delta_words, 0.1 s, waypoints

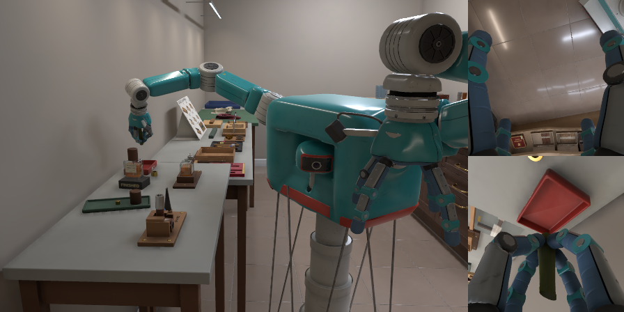R -360 292 1440, -9 90 43, -96 -20 21, 12, tips 0 -11 122, 11 0 122, 0 15 123, -13 0 122. L 217 195 464, 0 100 0, -46 0 89, 126, tips 0 73 123, 73 0 123, 0 -73 123, -73 0 123. Base. Camera 441, 0 24 97, 100 0 0

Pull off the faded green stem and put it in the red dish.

R left 20 down 44 away 66 tipaway 2 cw 13 tipleft 8 close 12t499534467i457502448m499454438r544501442 L near 1 tipaway 0 B500500500
